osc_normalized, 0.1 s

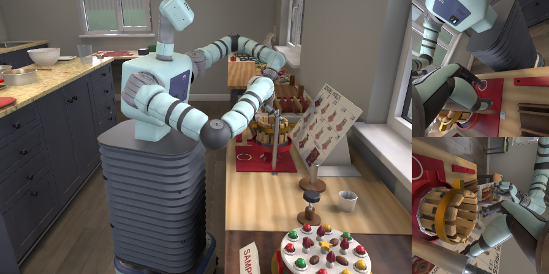R 490 95 212, 56 34 -75, -51 86 1, 81, tips 13 -10 103, 20 88 105, 5 89 106. L 383 289 201, 0 0 -100, 49 87 0, 19, tips 13 -17 104, 13 -62 105, 5 -36 62. Base. Camera 649 -1139 629, -32 87 -39, 94 34 -2

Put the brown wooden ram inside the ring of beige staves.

[0.000, 0.000, 0.000, 0.000, 0.000, 0.000, -1.00, 0.000, 0.000, 0.000, 0.000, 0.000, 0.000, 0.000, 0.000, 0.000, 0.000, 0.000, 0.000, 0.000, 0.000, 0.000, 0.53, 0.000, 0.000, 0.000, 0.000, 0.000, 0.000, 0.000, 0.000, 0.000, 0.015, -0.012, 0.009]
